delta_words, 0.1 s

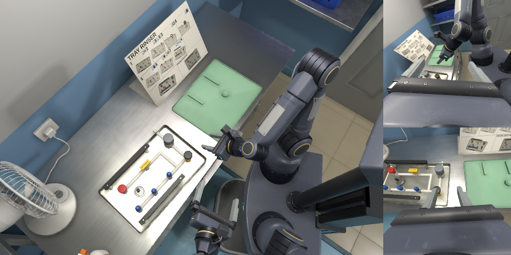R 90 1009 378, -61 69 40, 55 0 84, 49. L 101 840 146, 28 33 90, 86 34 -39, 110. Camera 1217, 2 92 40, 100 -2 0

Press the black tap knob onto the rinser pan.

R right 18 up 11 away 4 tipaway 0 L right 0 tipaway 0
